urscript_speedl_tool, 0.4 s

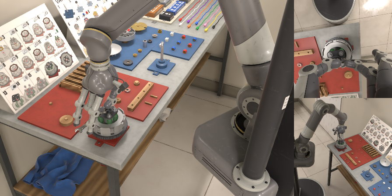R -139 736 881, -1 100 2, -62 1 -79, 8, tips 0 -17 159, 30 95 176, 0 14 160, -30 95 176. Base. Camera 862, 0 61 79, 100 -1 0

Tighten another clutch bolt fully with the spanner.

speedl(in_tool([-0.038, 0.019, 0.001, -0.02, -0.01, -1.85]), a=5)
rq_move(255)
set_thumb([0.000, 0.000, 0.000])
set_index([0.000, 0.000, 0.000])
set_middle([0.000, 0.000, 0.000])
set_ring([0.000, 0.000, 0.000])
set_base([0.000, 0.000, 0.000])
